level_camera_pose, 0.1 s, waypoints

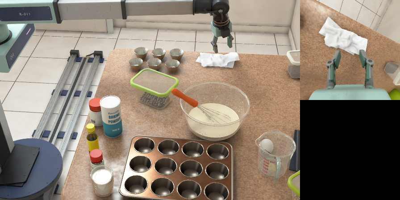R 283 994 1576, 14 97 18, 94 -19 30, 54. Base. Camera 1988, -2 63 78, 100 3 0
R571749644514597518594481530054 B500500500

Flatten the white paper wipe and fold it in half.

R573751640518594529582469549040
